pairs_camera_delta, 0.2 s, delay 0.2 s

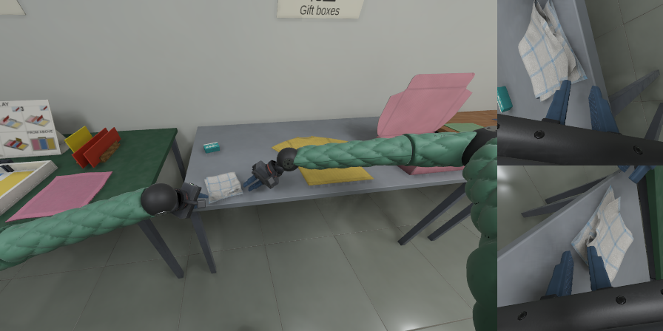R 0 88 703, -71 53 47, -70 -61 -38, 20. L -178 138 649, 32 22 92, -35 93 -10, 26. Base. Camera 551, 0 -78 -62

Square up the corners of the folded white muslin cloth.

R: position x=-2 y=-8 z=-1 rotation rx=-0.1 ry=+2.6 rz=-3.3 grip=-10 | L: position x=+0 y=-1 z=+0 rotation rx=+1.4 ry=+0.3 rz=-0.4
